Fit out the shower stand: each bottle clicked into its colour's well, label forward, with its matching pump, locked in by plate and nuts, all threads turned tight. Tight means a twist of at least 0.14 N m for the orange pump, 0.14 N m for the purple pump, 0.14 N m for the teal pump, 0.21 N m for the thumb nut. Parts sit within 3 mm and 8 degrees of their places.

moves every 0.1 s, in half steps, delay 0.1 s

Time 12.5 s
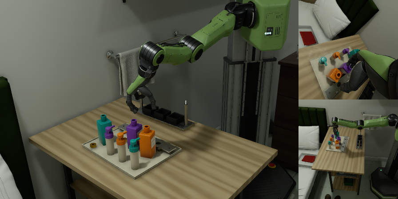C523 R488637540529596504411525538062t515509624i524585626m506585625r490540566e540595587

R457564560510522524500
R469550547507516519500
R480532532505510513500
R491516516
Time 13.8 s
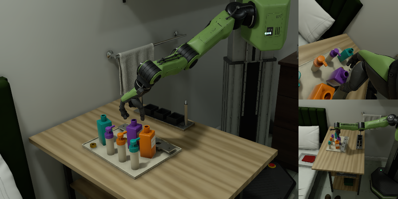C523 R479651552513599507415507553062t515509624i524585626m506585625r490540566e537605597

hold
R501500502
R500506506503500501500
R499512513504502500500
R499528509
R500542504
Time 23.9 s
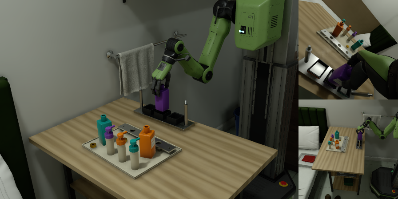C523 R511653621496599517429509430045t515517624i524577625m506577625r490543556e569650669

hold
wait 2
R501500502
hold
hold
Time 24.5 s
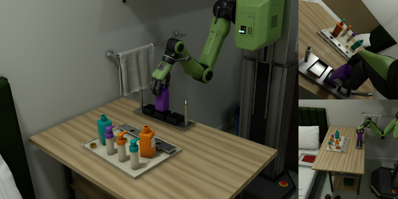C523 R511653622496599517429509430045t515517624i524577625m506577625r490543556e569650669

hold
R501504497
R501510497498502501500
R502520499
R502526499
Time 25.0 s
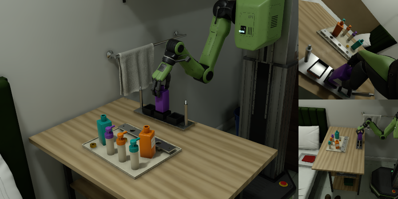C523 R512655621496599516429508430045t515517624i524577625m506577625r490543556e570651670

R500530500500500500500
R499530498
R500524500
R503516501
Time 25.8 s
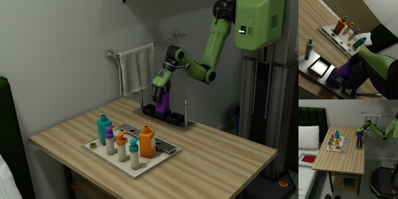C523 R512662621496599515429508430044t516517624i523577625m505577625r490543556e574653673

R501508502t502526494m501487497
R501516502
R503522503
R503522503
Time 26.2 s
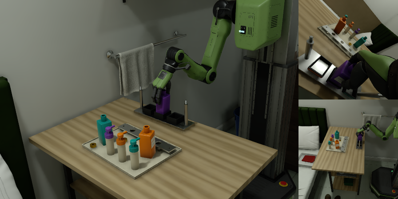C523 R512664621495599515429508430045t516517624i523577625m507577626r490543556e574653673

R505520502
R503516503
R503512503
R503512501501500497500
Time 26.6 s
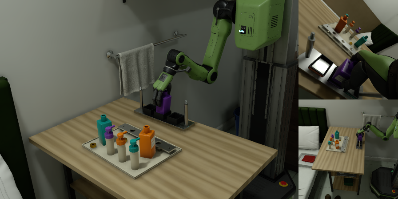C523 R512667622495599515429507430044t515518624i523577625m507577626r490543556e576654675

hold
hold
hold
Rt501514498i500493499m499493498
Rt500501500i500500501m500499500
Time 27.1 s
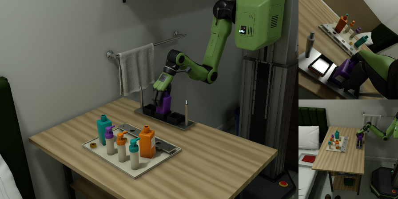C523 R512667622495599515429507430045t515518624i523577625m507577626r490543556e576654675

Rt500499500i500502500m500501500
Rt500498500i500503500m500503500
Rt501497500i500503500m500504500
Rt501493500i500506500m500506500r500499502
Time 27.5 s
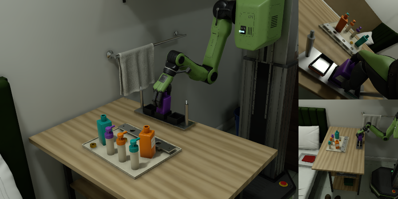C523 R512668622496599515429508430050t514515624i523580626m506580626r490543556e577654675

Rt500495500i500504500m500503500r500498505
Rt500497500i500501500r500497507
Rr500499506
Rr500500507
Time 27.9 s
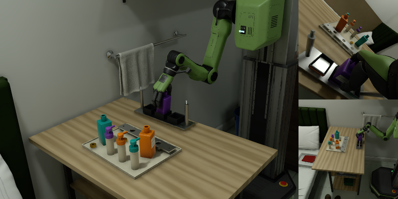C523 R512668622496599515429508430059t515510624i523584626m507584626r490541561e577654675

Rr500500506
Rr500500506
R500498500r500499504
R500494500
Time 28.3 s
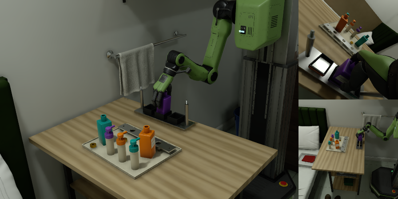C523 R512668622496599515429508430059t515510624i523583626m507584626r490540569e577654675

R498488501r500500502
R497484499r500500498
R497480499r500500496
R499478498500500500500
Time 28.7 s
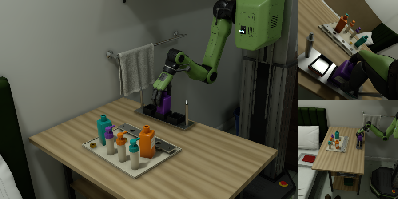C523 R512666622496599515429508430059t515510624i523583626m507584626r490540570e576654674

R500480500
R500484500
R497490499
hold
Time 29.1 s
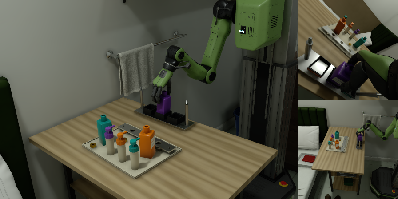C523 R512662622496599515429508430059t515510624i523583626m507584626r490540567e574653673

R500498500
hold
hold
hold
R503498497
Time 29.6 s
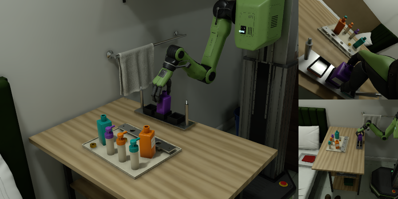C523 R512662622496599516429508430059t515510624i523583626m507584626r490540567e573653672

R509496494497500499500
R510494494
R510496494499500498500
R505498496499500498500
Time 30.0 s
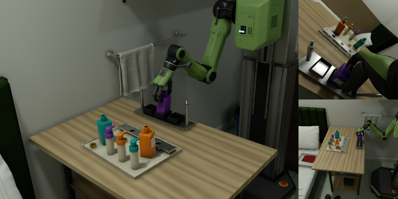C523 R513661621497599514429508430059t515510624i523583626m507584626r490540567e574653672

R501498497
hold
hold
Rt500504500i500497500m500495500
Rt500512500i500490500m500488500
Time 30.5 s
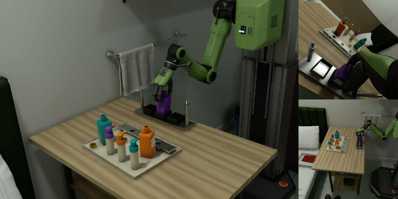C523 R514660620497599514429508430059t515510624i523583626m507584626r490540567e574653671

Rt500512500i500489500
Rt500505499i500498499m500497499r500500499
Rt502524495i499491498m499490496r500500497
Rt504543485i498482495m499481492
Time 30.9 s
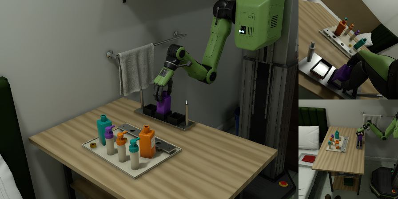C523 R514660620497599514429508430047t515515624i523577626m507577626r490540566e574653671

Rt505550479i498476493m499475490r500500497
Rr500500497
Rt506550478i498473493m499472490r500500497
Rt506549479r500500497
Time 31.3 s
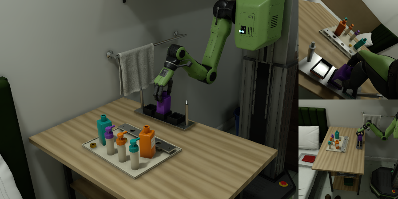C523 R514661620497599514429508430043t515519624i523577625m506577625r490540562e574653671

Rt505546481i498475494m499474491r500501497
Rt504540485i499479495m500478493r500501497
R499500503t503535489i499482496m500481494r500501497
R497498503t503532491i499484497m500483495r500501498
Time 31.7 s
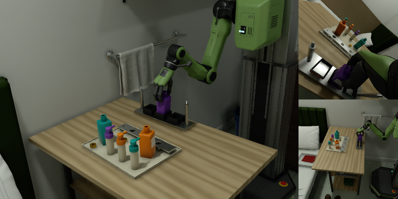C523 R514661620497599514429508430044t515518624i524577625m507577625r490541558e574653671

R495498504501500502500t502529492i499485497m499484495
R495498504t502528493i499486498m499484496r500501499
R495500504503500501500t502527493m499485496r500501499
R495500504t503531492i498485497m499483495r500501499
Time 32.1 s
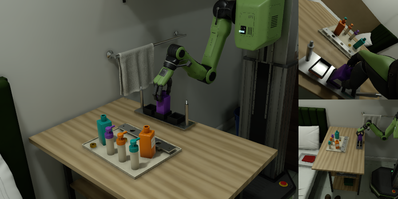C523 R513660621496599515429508430044t515517624i524577625m507577626r490542556e574653672

Rt503534490i498483497m499481494
R499500503t503537488i498481496m499480493
Rt503538488m499479493
R499500503
hold
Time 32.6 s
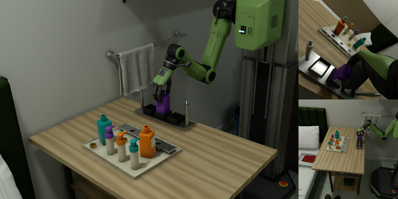C523 R513660621496599515429508430044t515518624i524577625m507577626r490543556e573653672

Rm499480493
hold
Rt504537488
hold
hold
hold
R497498503t503536488i498482496
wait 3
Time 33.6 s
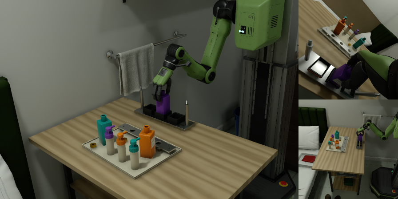C523 R512660621496599515428508431044t515518624i523577625m507577626r490543556e573653672

R498504501501498502500
R498510501
R500514500502498499500
R501514502
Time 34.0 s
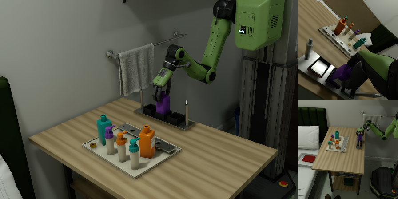C523 R512661621496599516429508430044t515518624i523577625m507577626r490543556e574653672

R499516503
R500520504
R501524504
R501526504t504538488
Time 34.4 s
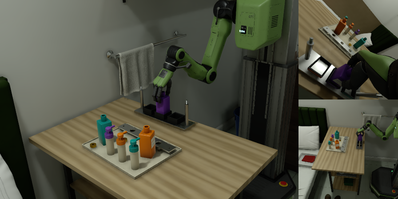C523 R512662621495599515429507430044t515517624i523576625m507576625r490543556e574653673

hold
R500526504t504540487i499481496
hold
hold
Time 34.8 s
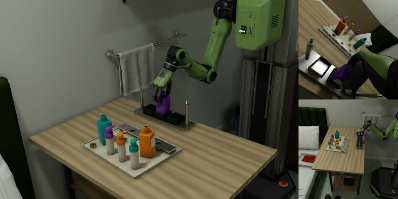C523 R512662621495599515429507430044t514517624i523576625m506576625r490543556e574653673

R500530506
R500534506
R502536506
R503538507
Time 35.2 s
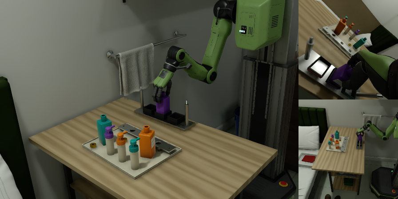C523 R512663621494599515429506430044t513517624i523576625m507576625r490543556e575653673

hold
hold
hold
R502526506
R501516504
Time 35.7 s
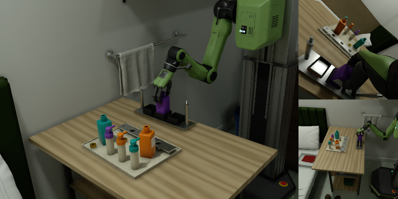C523 R512663621494599514429506430044t513517624i523576625m506576625r490543556e575653673

R499506503
R499496503
R499494503
hold
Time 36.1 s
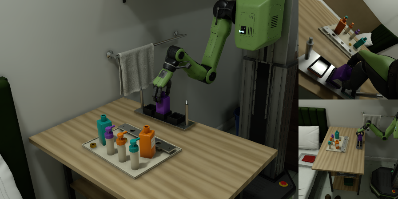C523 R512662621496599516429508430044t514517624i524576625m507576625r490543556e574653672

R501496502t504538488i498482496m499481494
hold
Rt503536489i498483497m499482494
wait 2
Rt503535490
R499494503
hold
Rt503534490i499483497
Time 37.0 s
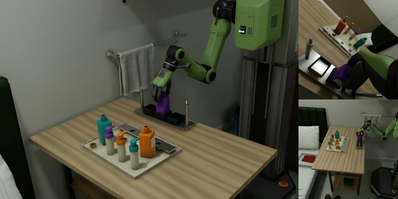C523 R512662621496599516429508430044t514517624i523576625m507576625r490543556e574653672

Ri499484497
Rm499483495
R501494502
R501492502t502533491
R501490502
R501488502
hold
Rt502531491i498485497
hold
Rt502530492m499484495
Ri499485497
hold
Rt501516497i499492499m500491498
Rt500501500i499500500m500499500
Rt500499500i500502500m500502500
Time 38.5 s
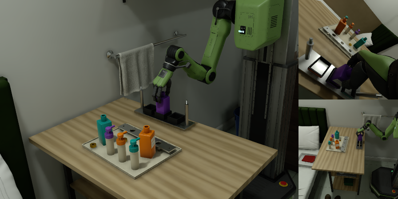C523 R512662621496599516429508430045t514517625i524577625m507577626r490543556e574653672

Rt500498500i500503500m500503500
Rt500497500i500504500m500504500
Rt500491499i500507500m500507499r500499502
Ri500507500r500499505
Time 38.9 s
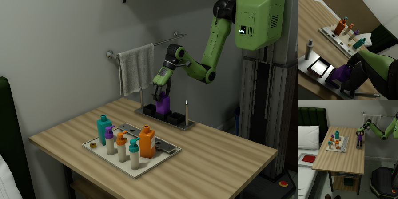C523 R512660621495599516429508430051t514514625i523580625m507580626r490543556e573652672

R501502502t500495500i500503500r500499505
Rt501500500m500501500r500499506
Rr500499505
Rr500499504
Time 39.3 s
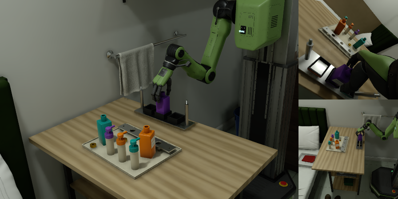C523 R512660622496599516429509430064t514507624i523586625m507586625r490541561e573652672

hold
Rr500500501
Rr500500501
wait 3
R499502498
hold
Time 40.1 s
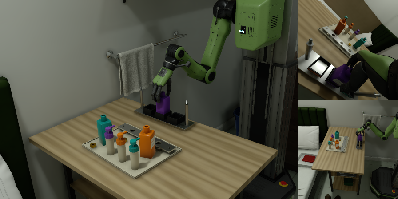C523 R512661622496599516429509430063t515508624i523585625m507586625r490540566e573652672

hold
R502500499
hold
R500498500
R500482500
R497466503500502500500
